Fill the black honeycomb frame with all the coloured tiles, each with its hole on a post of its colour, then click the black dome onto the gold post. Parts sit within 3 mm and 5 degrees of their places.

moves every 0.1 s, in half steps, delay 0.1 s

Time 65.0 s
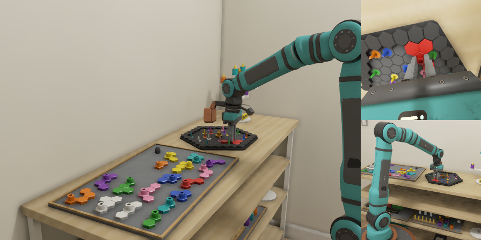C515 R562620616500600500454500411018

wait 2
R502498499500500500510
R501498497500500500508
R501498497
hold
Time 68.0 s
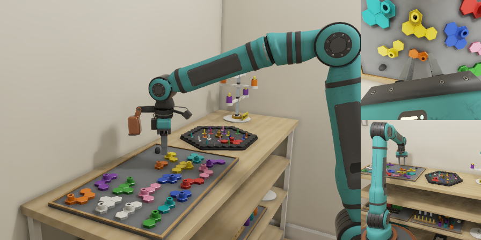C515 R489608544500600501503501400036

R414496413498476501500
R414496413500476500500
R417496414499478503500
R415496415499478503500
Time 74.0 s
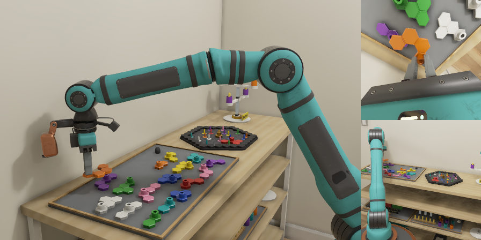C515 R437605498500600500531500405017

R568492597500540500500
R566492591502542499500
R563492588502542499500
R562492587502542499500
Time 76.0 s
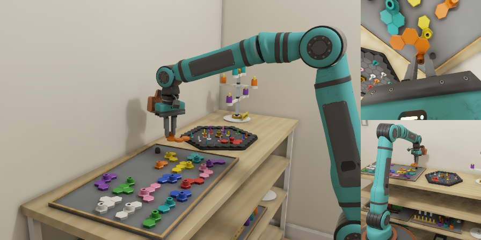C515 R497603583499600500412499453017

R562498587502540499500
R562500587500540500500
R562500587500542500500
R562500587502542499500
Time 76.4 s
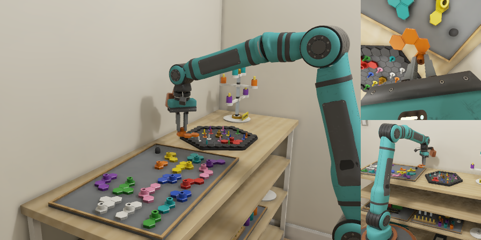C515 R508604600499600500402499478017

R564500588502542499500
R568502590502540499500
R570504596500536500500
R571508598501528497500
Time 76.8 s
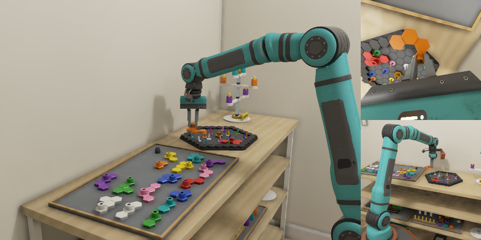C515 R521605618499600500400499506017

R567512593501520497500
R554514575502512499500
R538514553
R524510529
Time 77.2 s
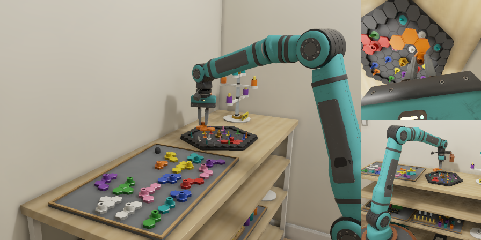C515 R533607634500600500402500519017

R512508512
R505502502
hold
hold
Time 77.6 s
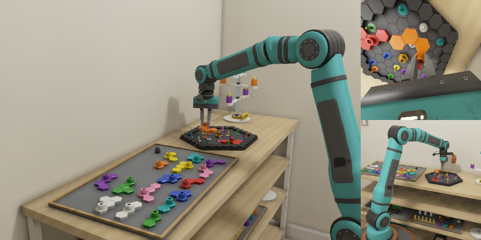C515 R535609637500600501402500519017

hold
hold
R498498496
hold
R500496496
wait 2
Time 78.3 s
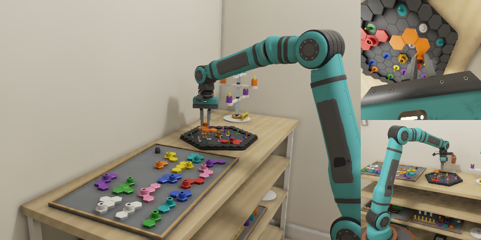C515 R534609637500600501402500519017

R501498497
R501504497
R501514497
R501522497
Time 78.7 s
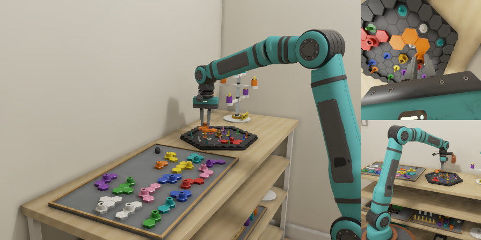C515 R534610637500600501402500519017

R501530497
R501530497
R501528497
R501524497
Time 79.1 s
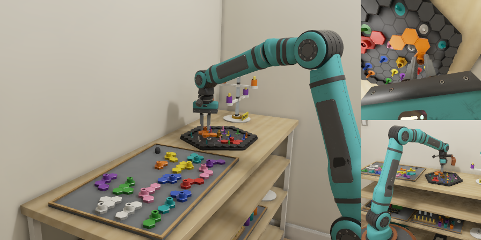C515 R534615637500600500402500519017

R502518499
R502512499
R501508497
R501504497
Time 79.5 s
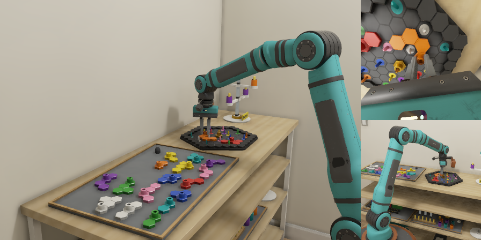C515 R534620637500600501402500519017

hold
hold
R501500497500500500510
R501500497500500500508
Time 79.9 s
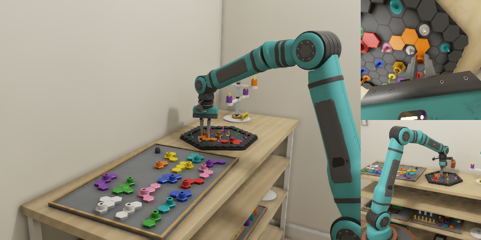C515 R534620637500600500402500519017

hold
hold
R502488499
R501472497
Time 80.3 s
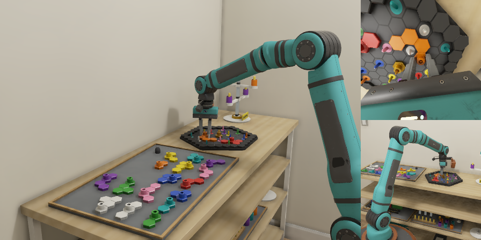C515 R534621637500600500402500519025

R499456494500500500500
R498448486
R493450464500496500510
R488456433500488500500
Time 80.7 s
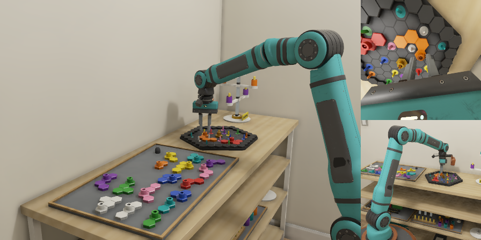C515 R534613635500600500402500518025

R483466416500476500500
R482478414500466500500
R484492424500462500500
R486498428500460500500
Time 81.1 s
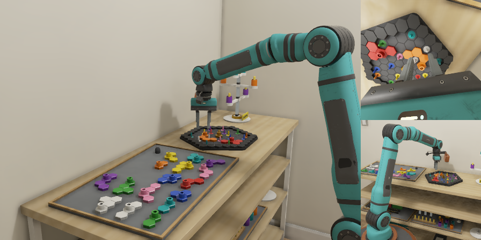C515 R531608620500600500400500502035

R488498431500460500500
R488498431500458500500
R486500434498458501500
R486500432498458501500
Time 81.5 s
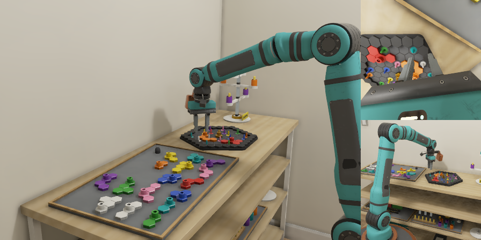C515 R528608607500600501403501475035

R488498431498460501500
R488498431500460500500
R486496434500460500500
R486496434500460500500
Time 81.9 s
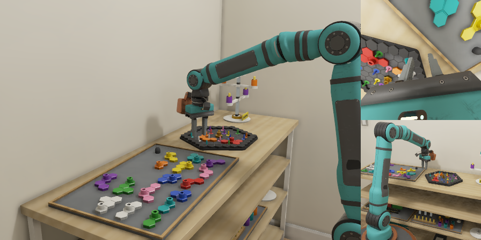C515 R525609595500600500414501449035

R488496431498460501500
R488496431498460501500
R488496431499458503500
R486496434501458502500
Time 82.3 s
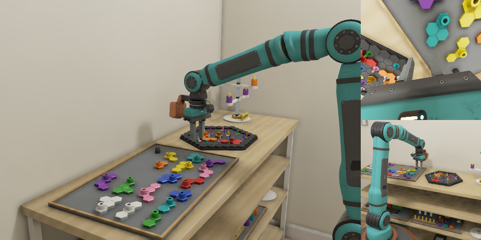C515 R522608582500600500431500428035

R486496432500460500500
R486494432500460500500
R487492429498460501500
R486492423498458501500
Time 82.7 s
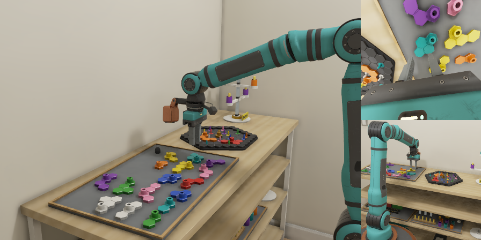C515 R519608569500600501453501412035

R484496413500464500500
R479500402500474500500
R481504406500486500500
R486512428498494501500
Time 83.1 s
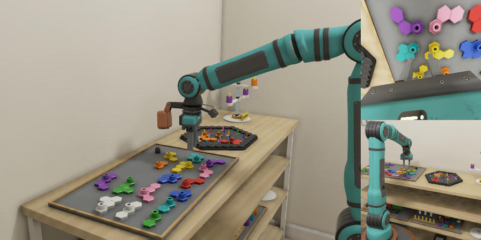C515 R515608553500600501473501404035

R492514456
R497512477
R500506489
hold
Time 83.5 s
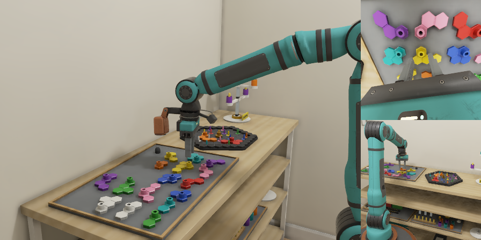C515 R514610545500600500475500403035

hold
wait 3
R503498501
hold
hold
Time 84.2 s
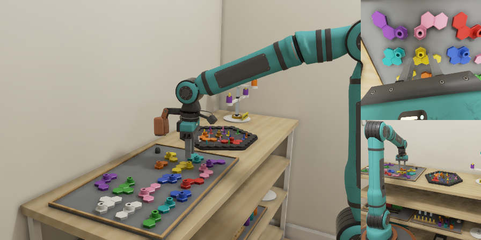C515 R514611545500600500474500403035

hold
R500508500
R497520499
R497532499
R499536498
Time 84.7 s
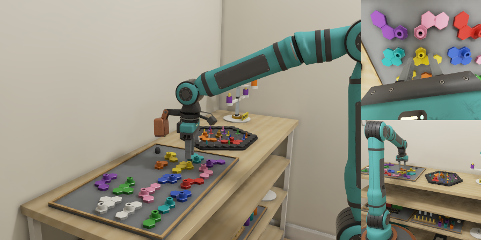C515 R514612545500600500474500403035

R502532499
R502524499
R502514499
R502508499
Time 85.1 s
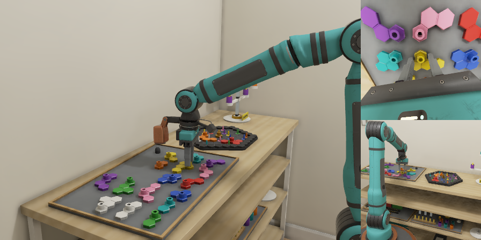C515 R513619545500600500474500403035

hold
hold
R502498499500500500465
hold
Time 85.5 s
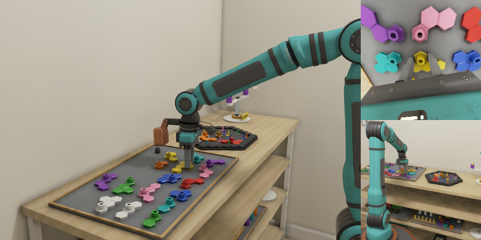C515 R513620545500600500474500403035

hold
hold
hold
R502490499
R502482499
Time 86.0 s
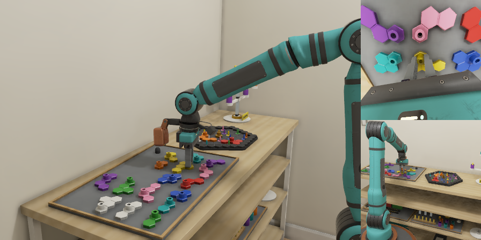C515 R513620545500600500474500403017

R502464499
R502452499
R502446499
R500452500
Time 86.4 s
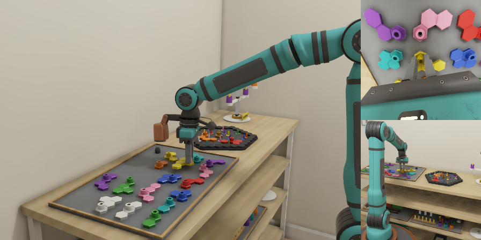C515 R513615545500600500474500403017

R499470498
hold
R502496499
hold
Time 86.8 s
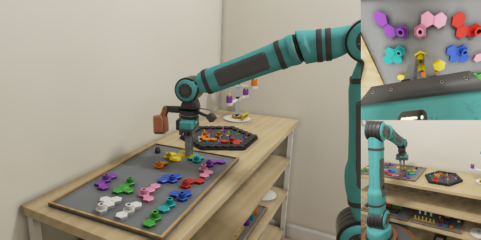C515 R513609545500600500474500403017

hold
R507488512
R515480530501498502500
R530476559501490502500
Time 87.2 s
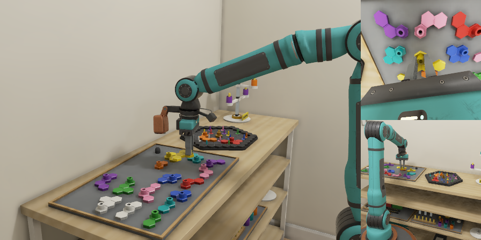C515 R514609545500600500474500403017

R541478580500482500500
R543484584502470499500
R539488575502462499500
R534492564502458499500
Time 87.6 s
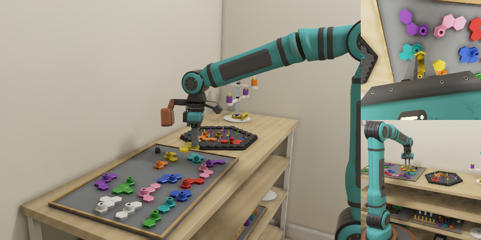C515 R520605559499600499485499401017

R531492556502458499500
R528494553500458500500
R528494553500458500500
R528494553500458500500
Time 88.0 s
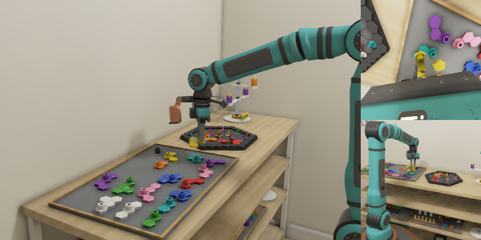C515 R526604570500600500513500401017

R529496553502458499500
R529496553502458499500
R528496553502458499500
R528496553500458500500
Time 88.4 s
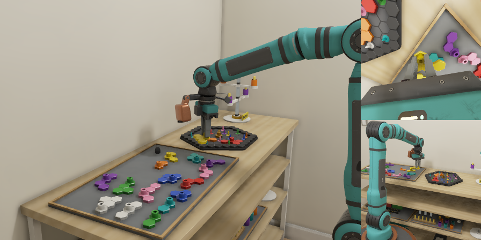C515 R531603581500600500540500409017

R528496553500458500500
R529496551500458500500
R529496551502458499500
R529496551502458499500
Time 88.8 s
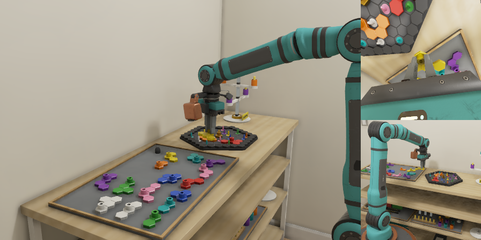C515 R536603591499600500564500423017

R528498553500458500500
R528498553500458500500
R528498553500458500500
R529498553502458499500
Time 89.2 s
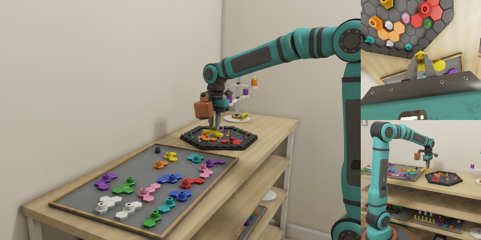C515 R541603602499600499583500445017

R529498551502458499500
R529498551502458499500
R527498552500458500500
R528498553500458500500
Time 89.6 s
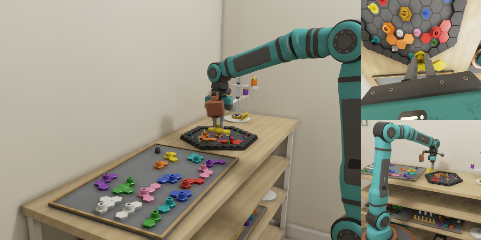C515 R547603612500600500595500470017

R528498555502458499500
R533500560502458499500
R537502569502460499500
R545508583500468500500
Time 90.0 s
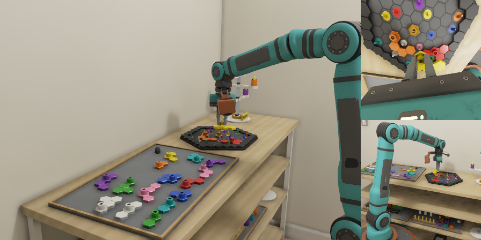C515 R552604623500600500600500498017

R549512592500478500500
R541520578
R528520555502496499500
R516516528
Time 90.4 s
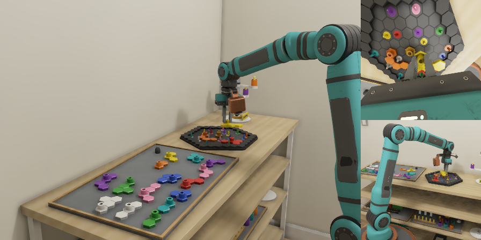C515 R560607639499600499599501515017

R509508511
R503502503
hold
hold
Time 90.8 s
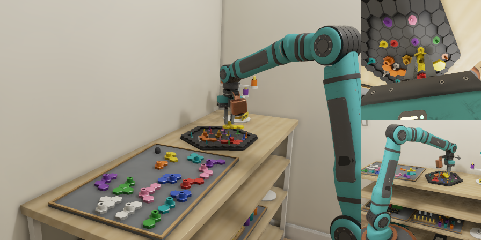C515 R562609643500600500599500515017

hold
R502508499
R502520499
R502530499
R501530497
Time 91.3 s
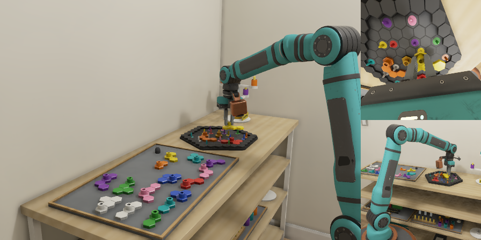C515 R562611644500600500599500515017

R501528497
R501524497
R501520497
R501516497
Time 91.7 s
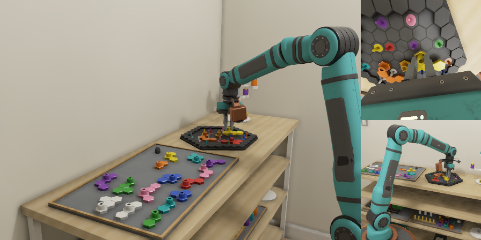C515 R562617644500600500599500515017

R502512499
R502508499
hold
hold
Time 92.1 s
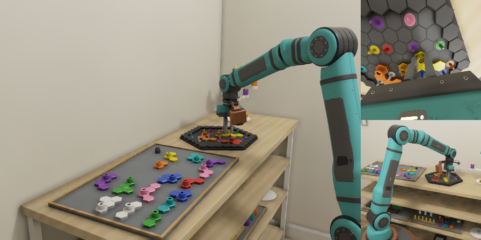C515 R562620644500600500599500515017

R501500497500500500510
R501500497500500500508
hold
hold
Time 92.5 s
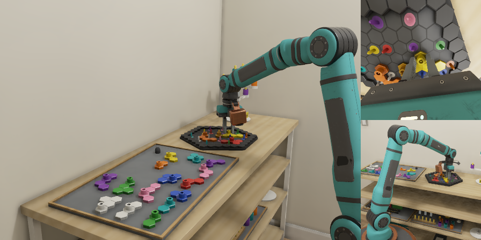C515 R562621644500600500599500515025

R502488499
R502470499
R497456493
R490450482
R473454459500500500510
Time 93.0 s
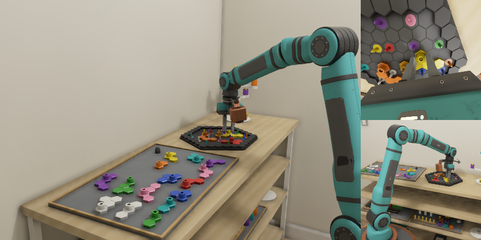C515 R562617643500600500599500515025

R454458435
R437468412500498500500
R430478400500496500500
R427488397
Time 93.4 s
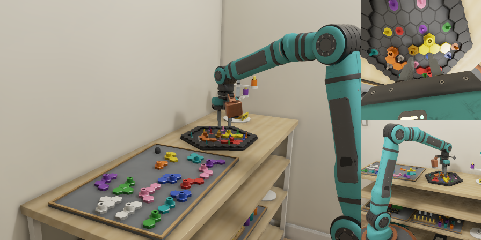C515 R554609633500600500599500515035

R427494397498494501500
R427498397498492501500
R427500397498492501500
R426500395501492502500
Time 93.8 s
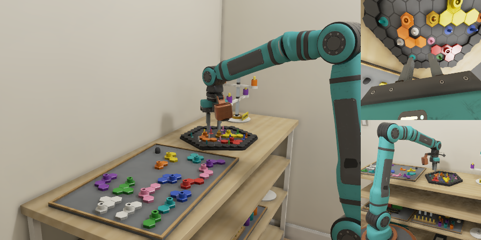C515 R540608613501600500598499519035

R426500395501492502500
R426500395499492503500
R425500397498494501500
R425498397498494501500
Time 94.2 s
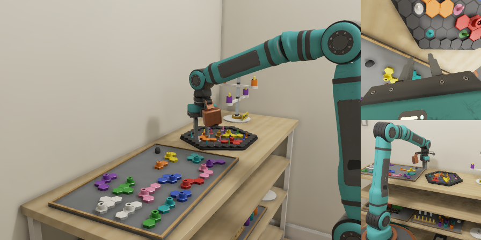C515 R526608594500600501597500524035

R426498395498492501500
R426498395498492501500
R426498395498492501500
R424496396500492500500
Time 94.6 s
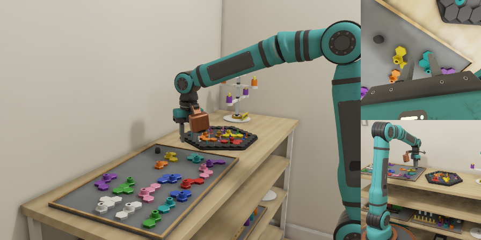C515 R511608574500600500596499528035

R424496396501492502500
R426496395499492503500
R427496397498492501500
R427494397498494501500
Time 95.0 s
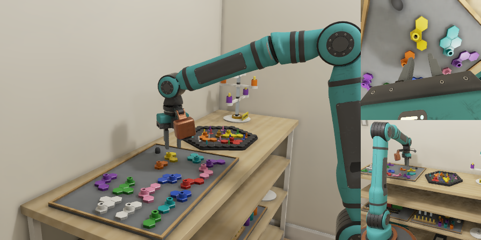C515 R497608555500600501594499533035

R424496396498494501500
R424496396498494501500
R425496397
R426500399
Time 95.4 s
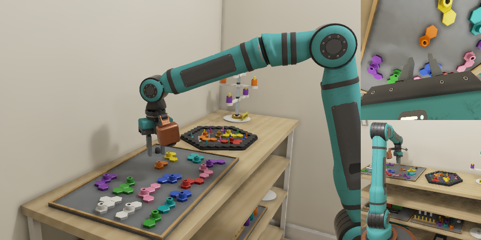C515 R483607535501600500593499537035

R428502400499498503500
R436508412
R451512432
R468514457
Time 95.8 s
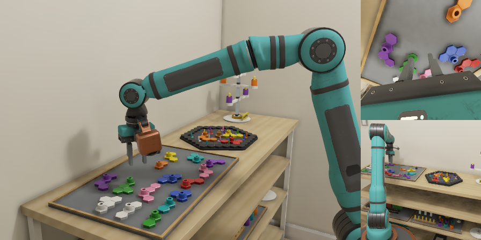C515 R469608517500600500592500538035

R486510478
R496504491500500500500
hold
hold
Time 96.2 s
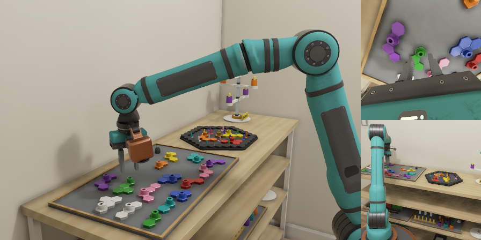C515 R464611511500600500592500538035

hold
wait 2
R501508502
R502520504
R502530504
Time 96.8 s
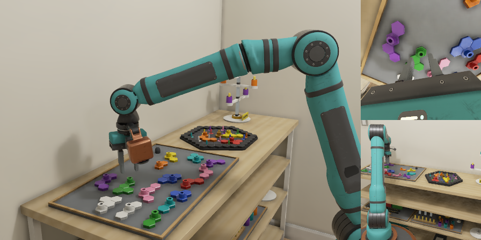C515 R464612511500600500592500538035

R503534501
R503532501
R503524501
R502514499
